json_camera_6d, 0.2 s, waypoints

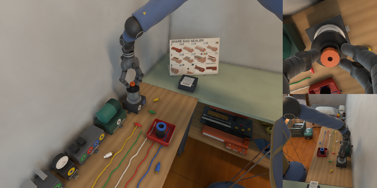R -57 -67 901, 5 76 65, 83 -40 40, 37, tips 0 -31 177, 15 29 179, -15 29 178. Camera 725, -5 -76 -64
{"arm": {"position": [-0.057, -0.067, 0.901], "rotation": [-0.562, -0.513, 0.649, 0.826, -0.397, 0.401], "gripper": 0.037, "thumb": [0.000, -0.031, 0.177], "index": [0.015, 0.029, 0.179], "middle": [-0.015, 0.029, 0.178]}}

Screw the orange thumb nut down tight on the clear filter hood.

{"arm": {"position": [-0.056, -0.068, 0.900], "rotation": [-0.844, -0.312, 0.436, 0.534, -0.562, 0.632], "gripper": 0.037, "thumb": [0.000, -0.031, 0.177], "index": [0.015, 0.029, 0.179], "middle": [-0.015, 0.030, 0.178]}}
